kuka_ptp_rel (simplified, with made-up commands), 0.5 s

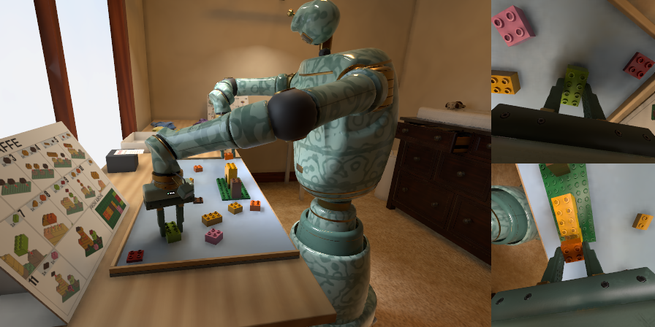R joints 100 33 -96 116 120 -95 19, 413 -87 121, -11 10 -99, 99 4 -11, 30. L joints 93 37 -101 73 113 -85 -11, 594 261 26, 0 0 -100, 95 30 -1, 30. Torso joints 237. Base. Camera 526 848 377, -18 -94 -30, -98 18 3

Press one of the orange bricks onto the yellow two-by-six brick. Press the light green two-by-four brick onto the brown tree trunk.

R: PTP_REL {A1 -2.28, A2 -0.28, A3 -0.68, A4 -0.55, A5 -3.01, A6 1.21, A7 -0.56}
R: GRIP(0.2)
L: PTP_REL {A1 -0.02, A2 -0.05, A3 0.01, A4 -0.07, A5 0.01, A6 -0.01, A7 -0.02}
L: GRIP(0.1)
